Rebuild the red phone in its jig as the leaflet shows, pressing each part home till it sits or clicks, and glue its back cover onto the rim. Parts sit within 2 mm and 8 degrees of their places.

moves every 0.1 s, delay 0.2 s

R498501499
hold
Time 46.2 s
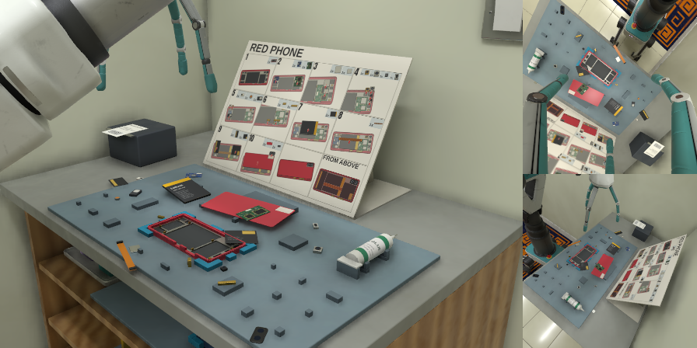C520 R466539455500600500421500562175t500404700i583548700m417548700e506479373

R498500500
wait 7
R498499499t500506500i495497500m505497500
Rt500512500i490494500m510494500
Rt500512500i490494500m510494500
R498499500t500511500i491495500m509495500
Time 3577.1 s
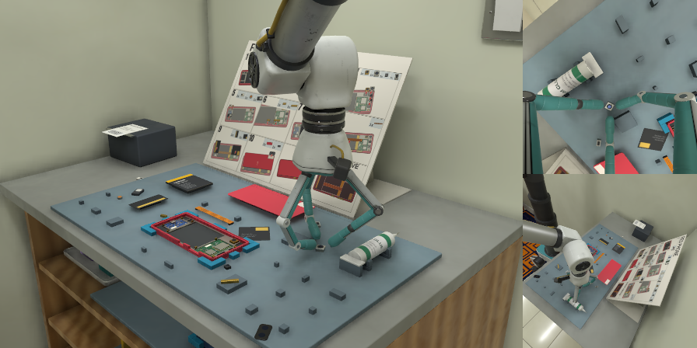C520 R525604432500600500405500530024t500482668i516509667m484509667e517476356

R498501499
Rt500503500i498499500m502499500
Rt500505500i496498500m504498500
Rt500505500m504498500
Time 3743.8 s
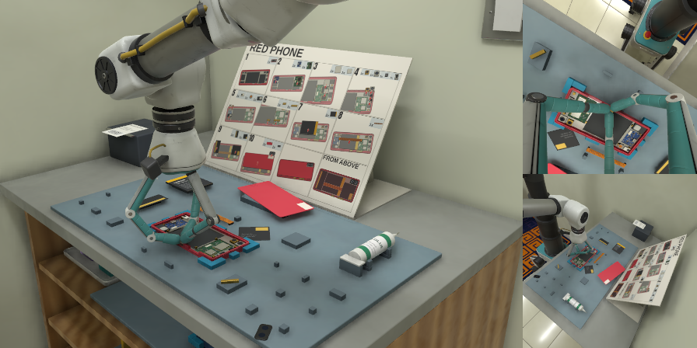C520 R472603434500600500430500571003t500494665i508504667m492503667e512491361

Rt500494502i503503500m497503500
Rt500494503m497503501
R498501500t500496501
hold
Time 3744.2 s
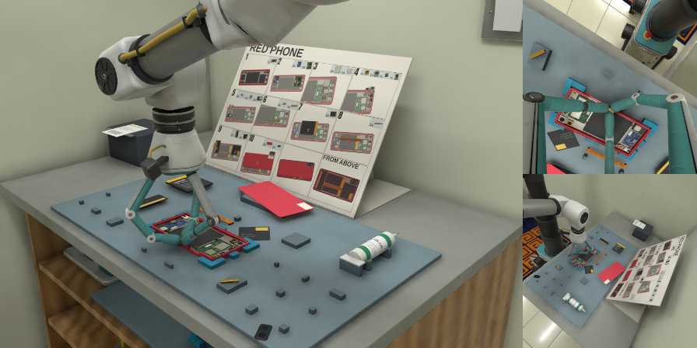C520 R472603434500600500430500571007t500491666i508505667m491505667e512492361

Rt500497501
hold
Rt500498502
hold
Rt500498502
hold
R499501499
R499499499
R499496499t500492502i504502500m496502500
R498493500
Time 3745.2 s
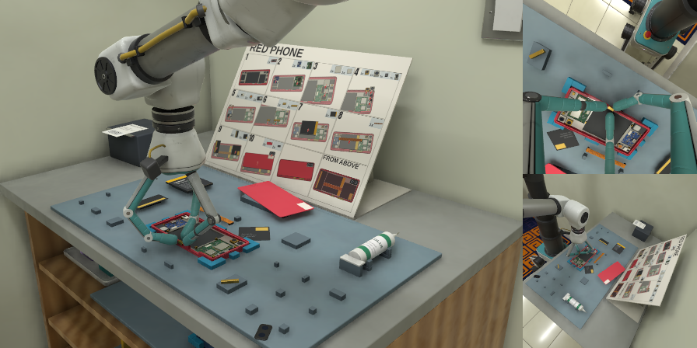C520 R472603434500600500430500571012t500488667i511506667m489506668e512492362

R498492500t500495500m497502500
R498494500t500501499
Rt500503499
R499499500
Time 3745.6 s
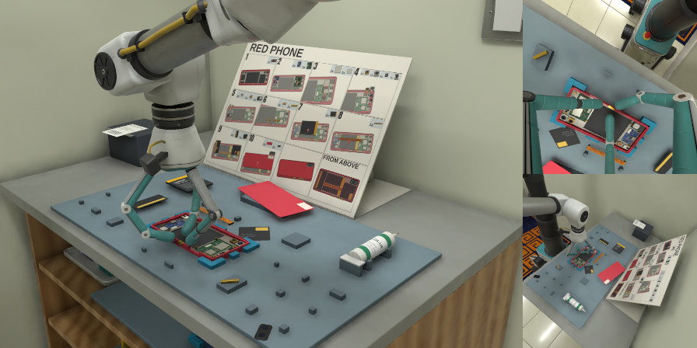C520 R472601434500600500430500571023t500480669i515508667m486508668e513491361

hold
hold
R497500502502500502500t500495499i505503500m495503499
R495500504504500504500t500489499i510506500m490505499
R491500507507500507500m491505500
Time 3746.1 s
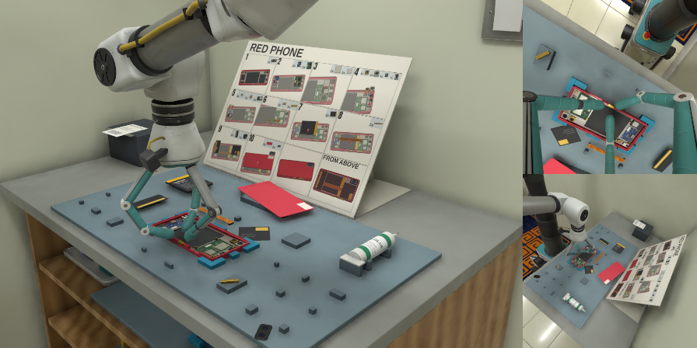C520 R472600434500600500430500571021t500483668i515508667m485509668e513490361

R488501509510500509500t500495500
R488501510511500510500
R489501509510500510500
R491500508508500507500
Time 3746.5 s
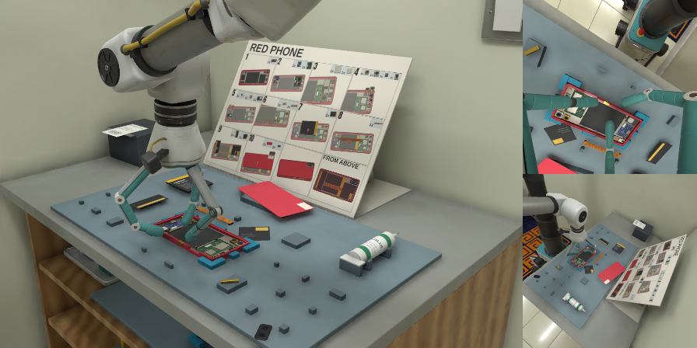C520 R470600437493600506430491571043t500472667i524514667m476514667e513490358

R494500505505500505500
R495502503
R497504501
R498506500
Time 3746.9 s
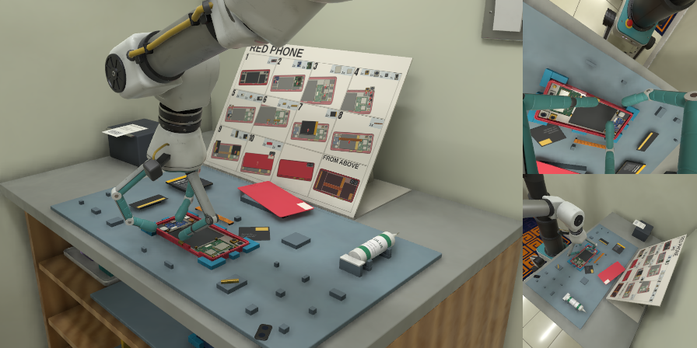C520 R466600440484597516431478569044t500472667i525514667m475514667e513491353

R498507500
hold
R498503499
R497502499500496500500t500499501
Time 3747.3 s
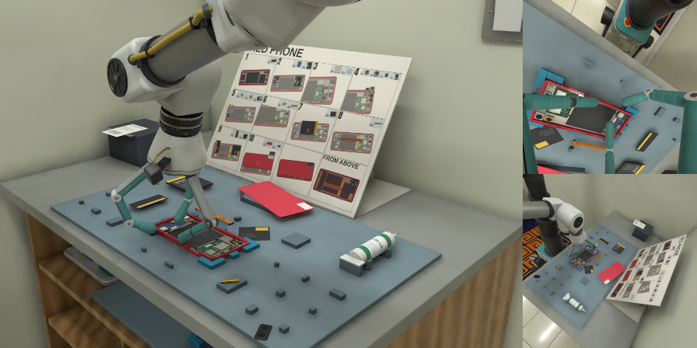C520 R466601440483597517432476569044t500472667i525514667m475514667e513491353

R497502498500492500500
Rt500498502
R497503499
R498505499
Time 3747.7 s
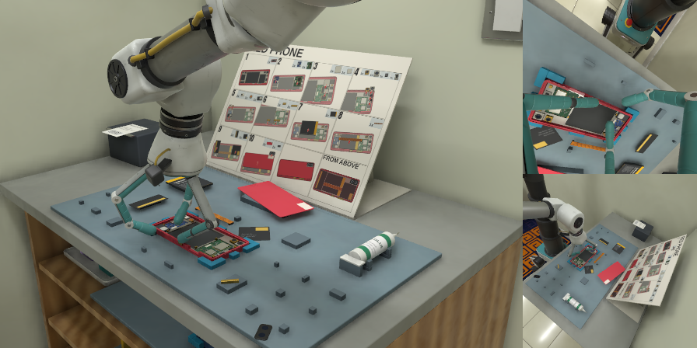C520 R466602440483597516429476567043t500473666i525514667m475514667e513491353

R498509499500499501500t500498502
R498511499
R497513499t500496503
R497512500t500495504
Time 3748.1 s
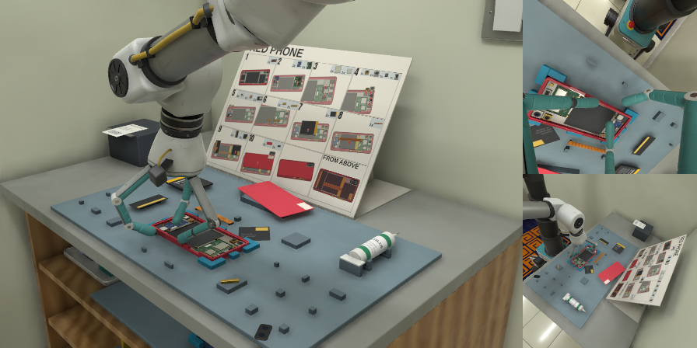C520 R466602440482597516427477564043t500474666i525514667m475514667e513491354

Rt500493506
Rt500492507
Rt500491508
Rt500489509
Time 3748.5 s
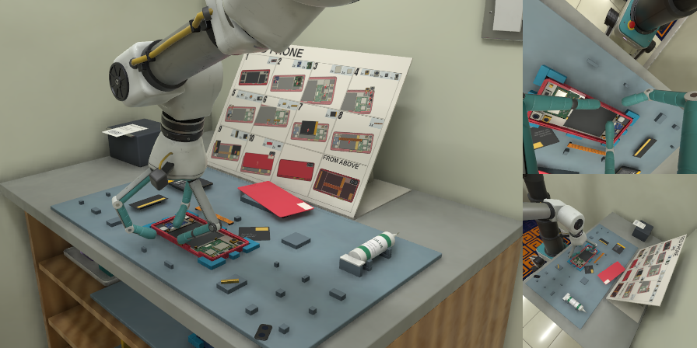C520 R466603440482597516427477564041t500476664i525514667m475514667e513492354

Rt500488509
hold
Rt500488508
Rt500487508
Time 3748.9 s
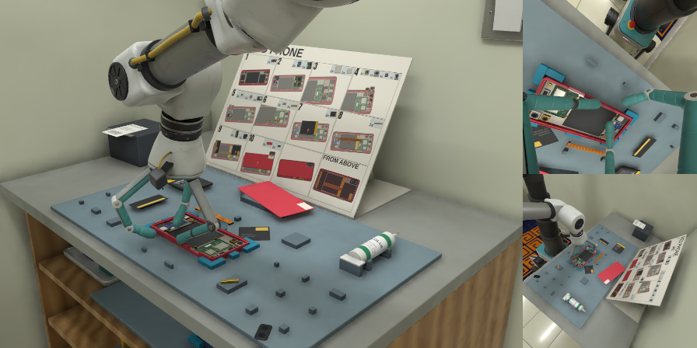C520 R465603440483597515427477564041t500476665i525514667m475514667e513492355

hold
R498509497t500486507
R498504497
R499499497e502495499
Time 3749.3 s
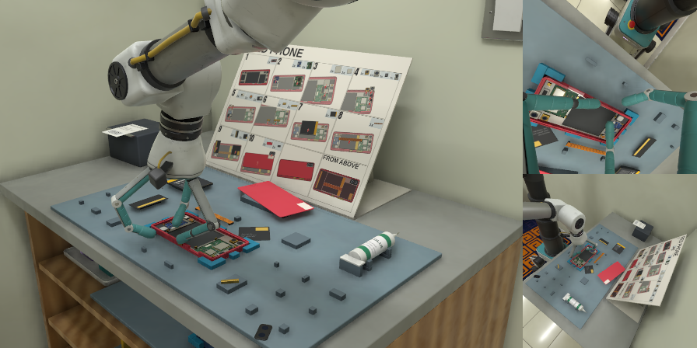C520 R465603441483597515426477564041t500476665i525514667m475514667e512492355

R500495497500503501500t500486507e503493497
R501493496501506501500
R502495496501507500500
R501498497501506501500t500494502
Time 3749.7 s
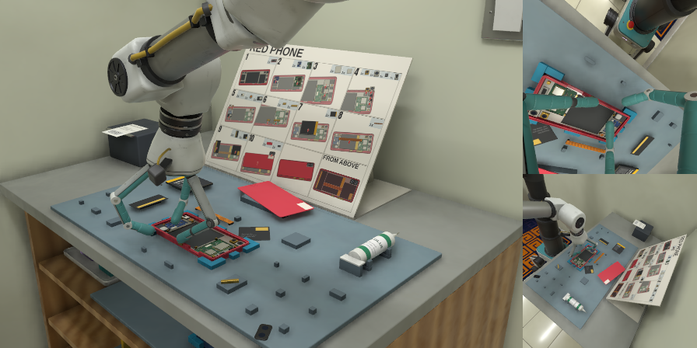C520 R465602441482597515427477564044t500471668i525514667m475514667e513491355

R500503498t500497501
R500506499t500499500
R499509499t500500499
R499511499t500501499
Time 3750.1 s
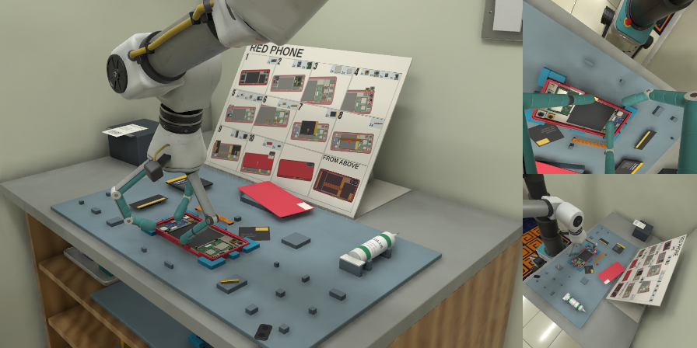C520 R466600440483597517431476569048t500465671i525514667m475514667e513490352

R499511499
R498512499500500500500t500499501
R498512499
R497513499
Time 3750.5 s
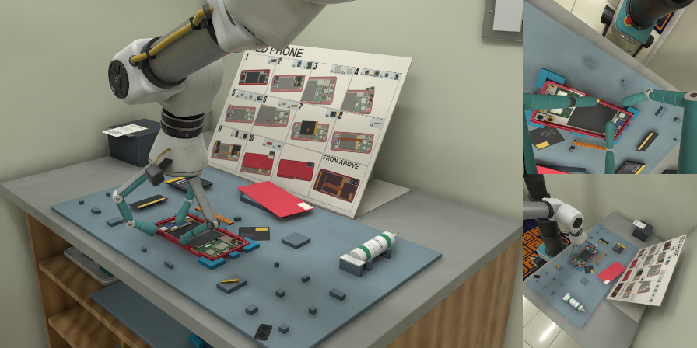C520 R466602440483597517432476569045t500471667i525514667m475514667e513491353

Rt500496505
Rt500494506
Rt500493508
hold
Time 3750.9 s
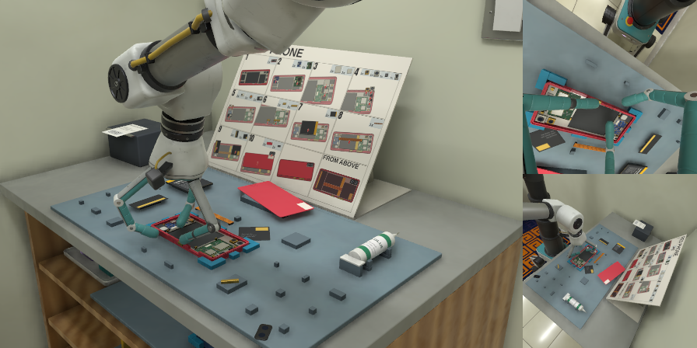C520 R467603440484597517432477569042t500474664i525514667m475514667e513492353

Rt500491509
hold
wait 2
R496503500
R496496500501499502500t500497505i498499500m502499500
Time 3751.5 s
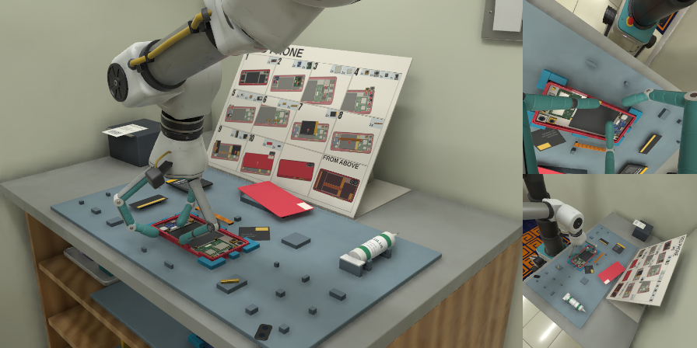C520 R467603440485597517431477569042t500475665i525514667m475514667e513492353

R498489497501494500500t500505502i493496500m507496500
R500485494502488498500t500504500i497498500m503498500
R505486489503479496500t500505497i496498499m504498499
R508491485503471494500t500506497i495497498m505497498
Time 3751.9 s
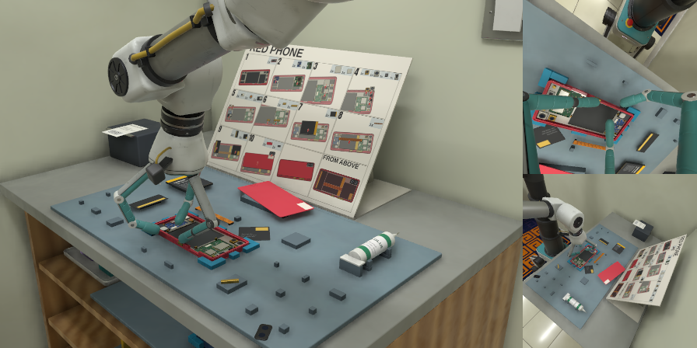C520 R467601440484597516429477567035t500476669i520512667m480512667e513491353

R511497483503466493500t500505500i496498500m504498500e506481496
R511500482502463492500i497498501m503498501
R512500482502462492500t500500501i499500501m501500501
R512500482502462492500t500503498i495497498m505497498
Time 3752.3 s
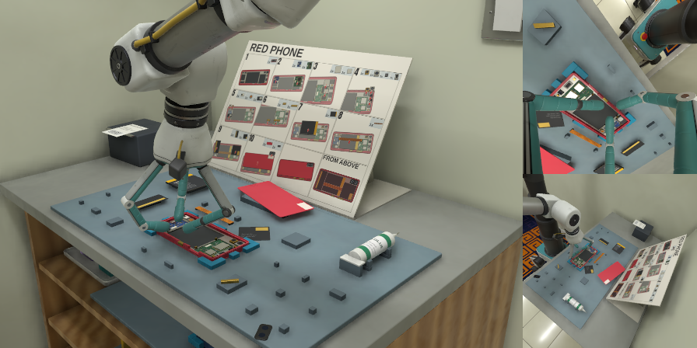C520 R470597435485598515410480540024t500483667i516509667m484509667e515486350

R512500482502462492500t500501500i499499500m501500500
R512501482502462492500t500503499i497498499m503498499
R512501482501462493500t500499501i501501501m499501501
R512501482501462493500t500499501i501501501
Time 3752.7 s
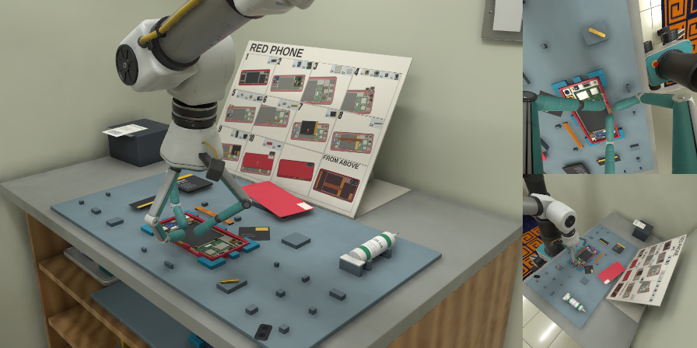C520 R475597429488599512401488498018t500484666i513508666m487508666e516481348

R512500482501462494500e503484500
R512501481500462494500m499500501e503485498
R512500482500462494500e501491494
R512501482500462494500e500495490
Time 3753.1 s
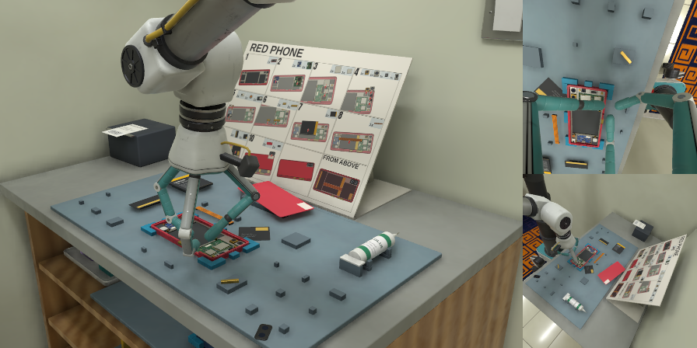C520 R480597423491599509411496455019t500484667i514508667m486508667e517477346

R512501482499461494500e500496490
R512501482499461495500e499498488
R512500483499461495500e499497489
R512501482499462496500e499496489
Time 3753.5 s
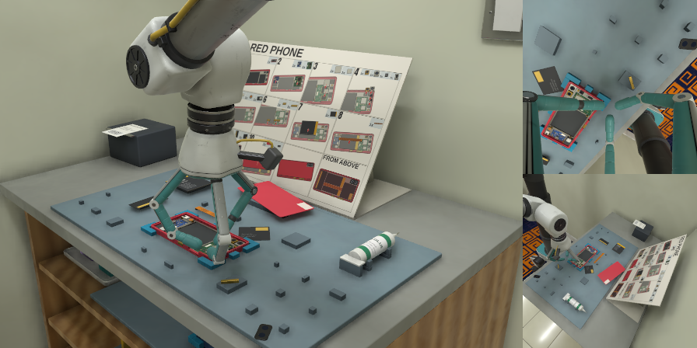C520 R485597417495600506438501421020t500484667i514508667m486508668e517474342

R512500482498462496500e498500488
R511501483498464496500
R509501485498468497500
R507500488499474497500
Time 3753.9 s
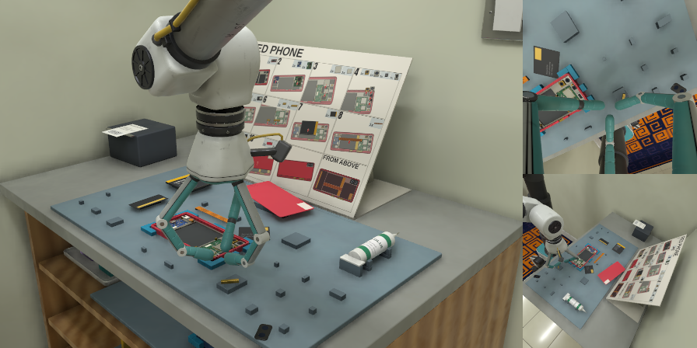C520 R489597411497600502478502402020t500484667i514508667m486508668e517473338

R505500491499480498500
R504500493499486499500
R502501496499491499500
hold
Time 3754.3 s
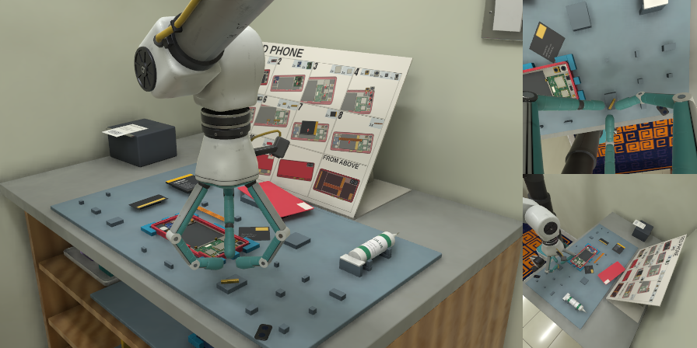C520 R492597407500600501508501400020t500484667i514508667m486508668e516473334

R498501499
hold
hold
hold
hold
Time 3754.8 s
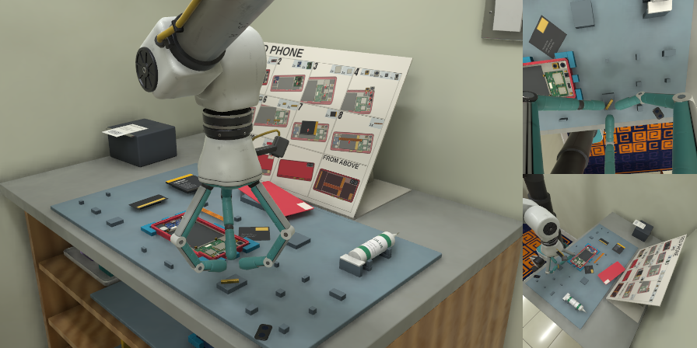C520 R493597406500600500513500401020t500484667i514508667m486508668e516472334

R497506497502501500500
R496511495505501501500
R496515494506500501500
R496515495505500501500
R497514497
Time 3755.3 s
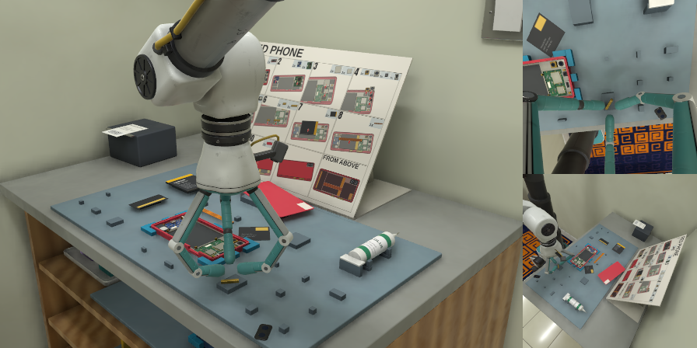C520 R492599406500600503513503401020t500484667i514508667m486508668e516473333

R498512500502500500500
R498508500
hold
hold
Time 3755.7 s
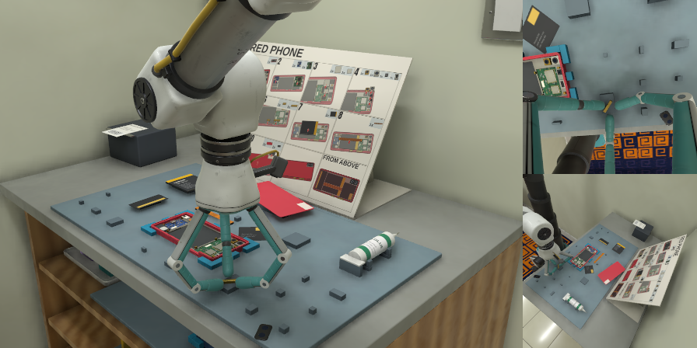C520 R492604405499600506513506401020t500484667i514508667m486508668e515475331

hold
Rt500503500i498499500m503499500
Rt500505500i496497500m505498500
Rm504497500
Rt500504500i501500500m500500499
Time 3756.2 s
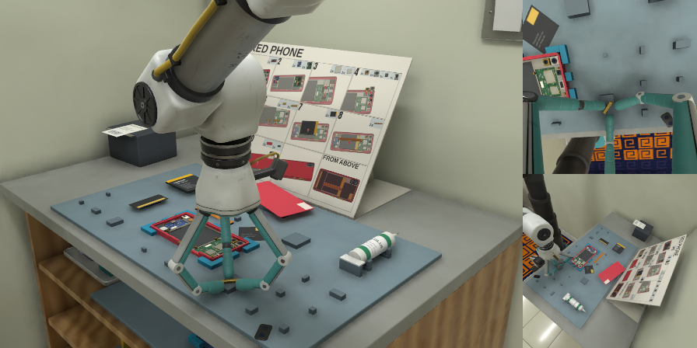C520 R492604405499600507513507401017t500486667i513508667m487508668e515475331

Rt500504500i501500499
Rt500504500
Rt500504501
Rt500504501
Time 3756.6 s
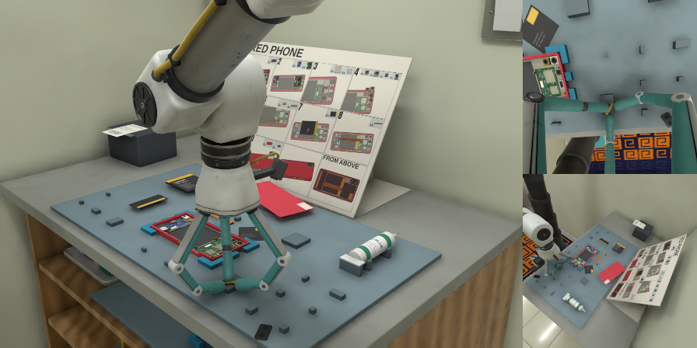C520 R492604405499600507513507401013t500492667i513507667m487508668e515475331

Rt500500499i497499499m503498499
Rt500501497i494497497m505496497
hold
R498501500t500502499i498498499m503498498
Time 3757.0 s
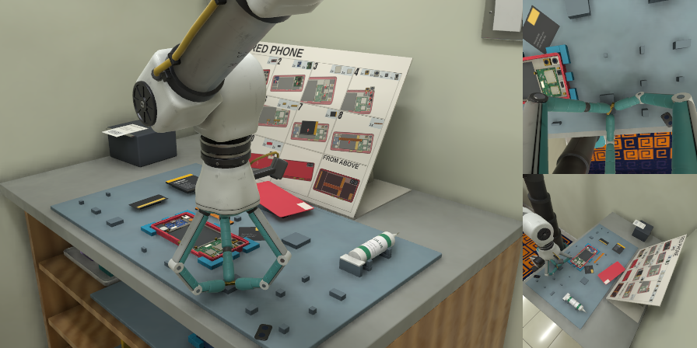C520 R492604405499600507513507401010t500494667i512507667m488508667e515475331

Rt500502501i501499501m502499500
Rt500501501i500499500m502499500
Rt500501500m502498499
Rt500502500i498497499m503497498
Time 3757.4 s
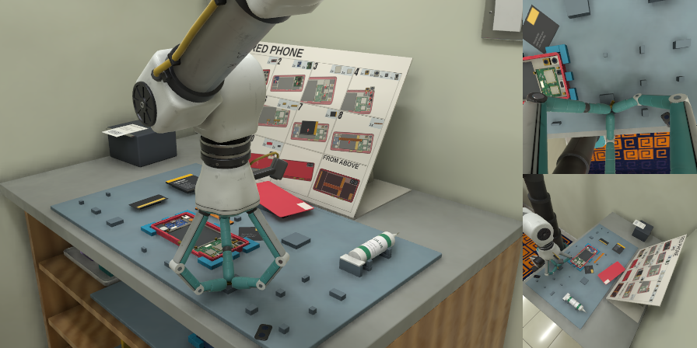C520 R492604405499600507513507401006t500495665i509506666m490507666e515475331

hold
hold
R499500499
R499498499
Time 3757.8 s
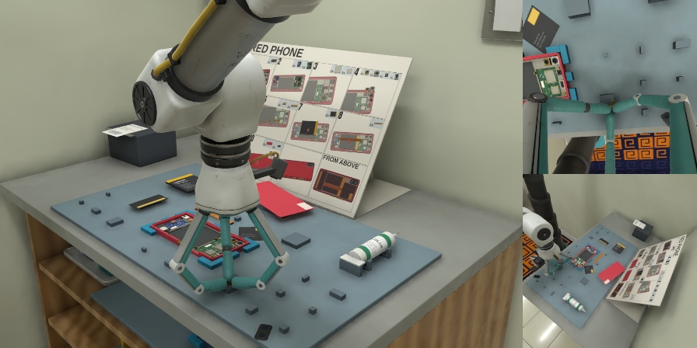C520 R492604405499600507513507401006t500495666i509506666m490507666e515475331

R499495499
R498492500i499499499
R498490500m501499500
R498491500
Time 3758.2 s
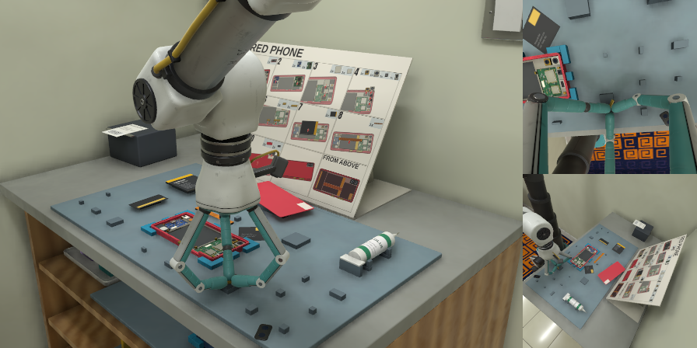C520 R492603405499600507513507401005t500494667i508505666m491505666e515475330

R498492500t500503498i500499500m502499499
R498495500m502499499
hold
hold
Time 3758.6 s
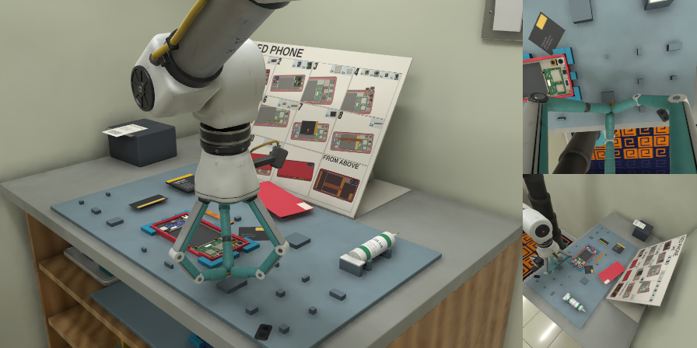C520 R492600405499600507513507401005t500495667i508506665m491506666e515473329

hold
R496501504499505500500
R492501509499511500500
R486501518498521501500
R481502525497529501500
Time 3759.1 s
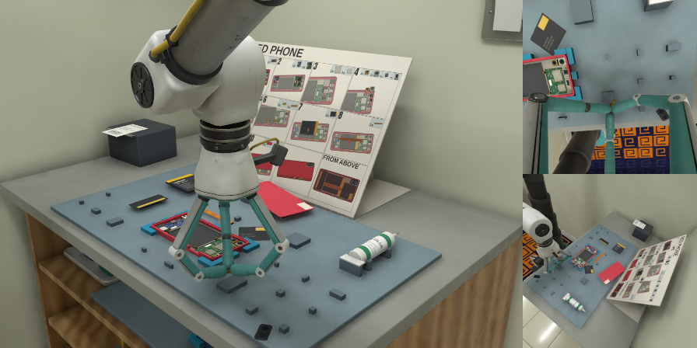C520 R492599405499600507512507401005t500495667i508506666m491506666e515473329

R478502532497535501500
R477502534497538501500t500504497i500498501m503499499e503516544
R476502534497538501500t500505497m503498499e501517542
R477501533497537500500i499497500e499517540
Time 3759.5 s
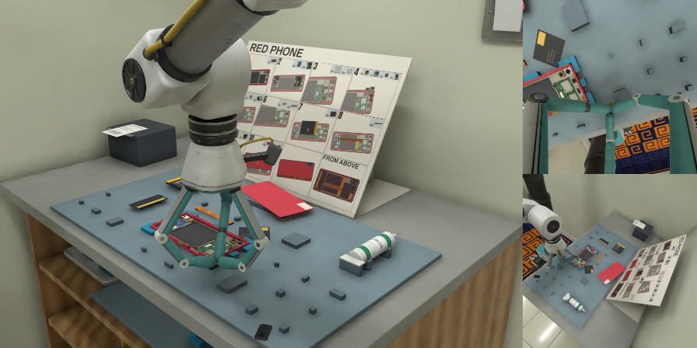C520 R487600413499600504483504402005t500495667i508506666m491506666e516477338

R478502530498534500500e497518535
R482502525498529500500i498496498e497514530
R487505517499520500500
R492506510499512500500t500504498
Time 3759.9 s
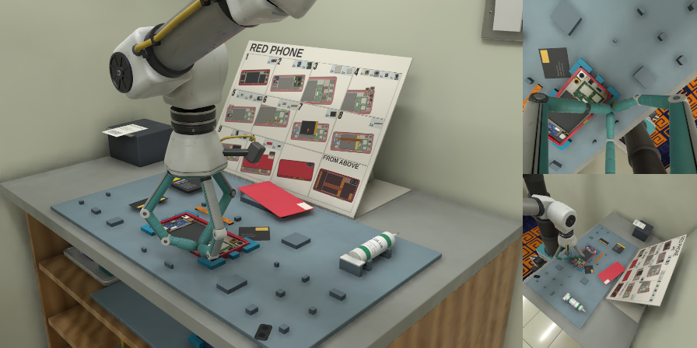C520 R480600423500600501444501417005t500495666i509507667m491506667e515483351

R495506504t500503498i499497499m502498499
hold
hold
hold
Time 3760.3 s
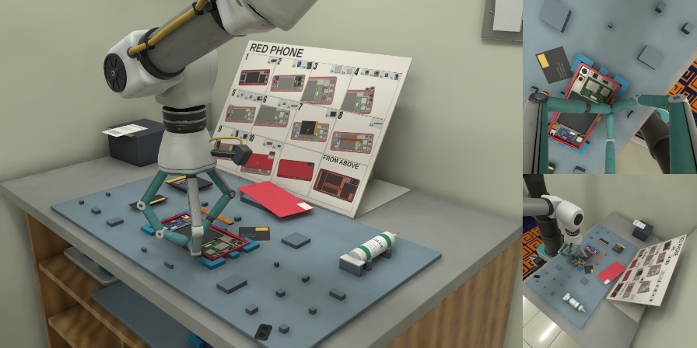C520 R477602428500600500429500429005t500495666i509506667m491506667e514487356

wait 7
R499503500
R498506499500501499500m501499500
R498507499
R498507499
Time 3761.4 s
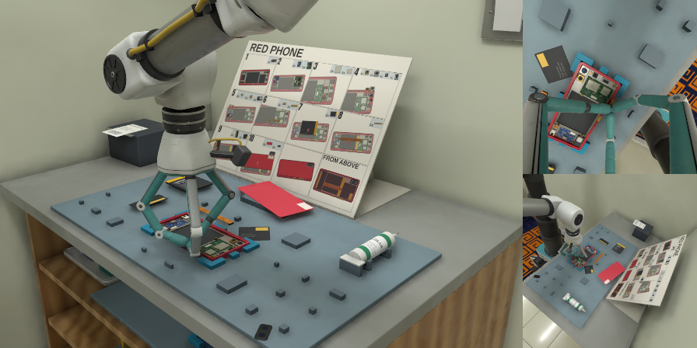C520 R476602428500600500429500429005t500495666i509506667m491506667e514487356

hold
Rt500501500i499498499m501499499
Rt500500501i499500500m500500499
Rt500498501i499501500m499501501
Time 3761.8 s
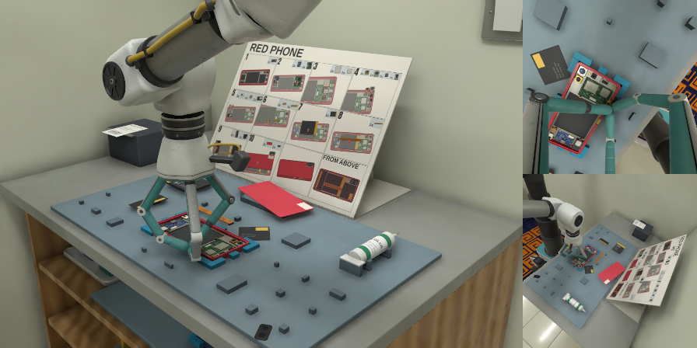C520 R476604428500600500429500430003t500497665i510505667m492505667e514488357

Rt500498500i500502500m498501501
Rt500497500i502502500m497501501
Rt500493501i503502500m497502500
Rt500493501i502500500m499501500
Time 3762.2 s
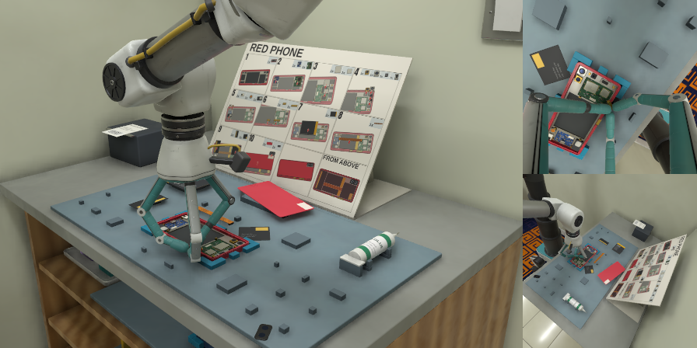C520 R476604428500600500429500430005t500495666i510506668m491506668e514488357

Rt500495501i500499500
hold
hold
R498499500
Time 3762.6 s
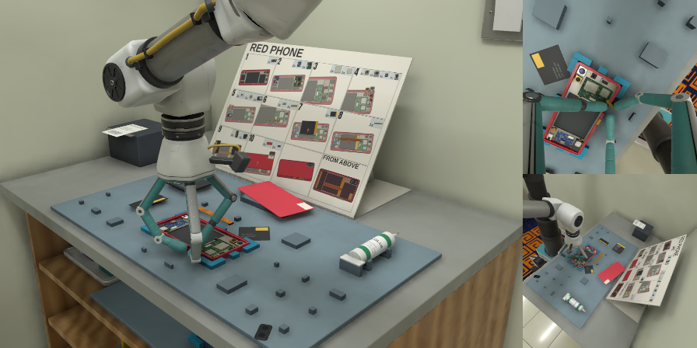C520 R476604428500600500429500430014t500488667i512507668m489507668e514488357

R498498500t500497501i502501500m497501500
R499494500t500495501i504502500m496502500
R499491499t500496500i503502500
R499492499
hold
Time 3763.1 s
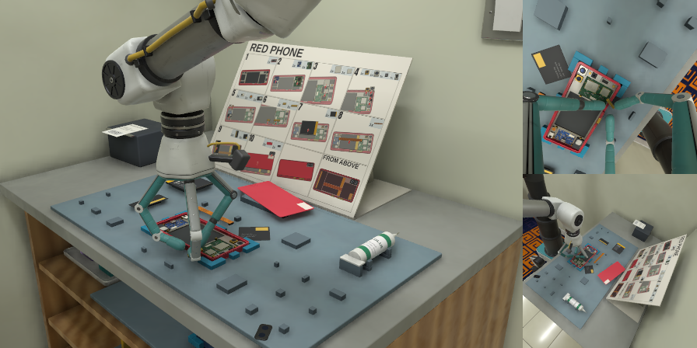C520 R476603428500600500429500430020t500483668i514508668m486509668e514488357

hold
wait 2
R499492500
R498483500
R498473500
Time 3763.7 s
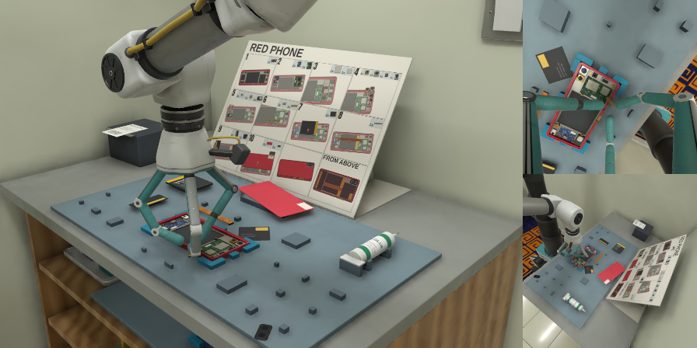C520 R476601428500600500429500430022t500483667i515509668m485509668e514487356

R497469500500502501500t500497500i503501500m498501500
R496474499499510504500t500492500i508504500m493504500
R494484497497520508500t500487503i512507503m488506503
R493493496495527510500t500487515i514508517m486508517
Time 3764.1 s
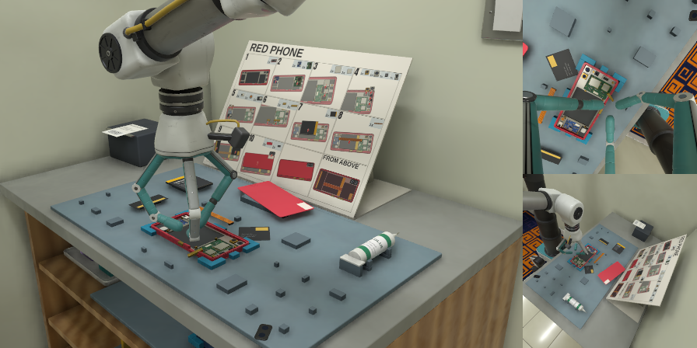C520 R476594428500600500428500430023t500482667i516509668m484509668e515483355

R492498496495530511500t500488529i509506528m490506528
R492500497494529510500
R493501497494525509500i505503513m495503513
R495501498495518507500t500495504
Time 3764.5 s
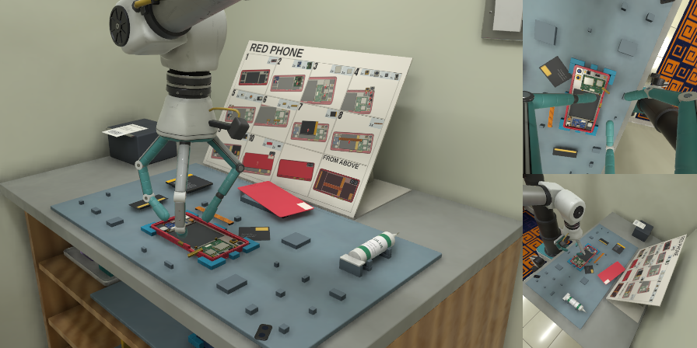C520 R474590427490599497413490451062t500464686i533519687m467519687e516482352

R496501499497512504500
R497501499498507502500
hold
hold
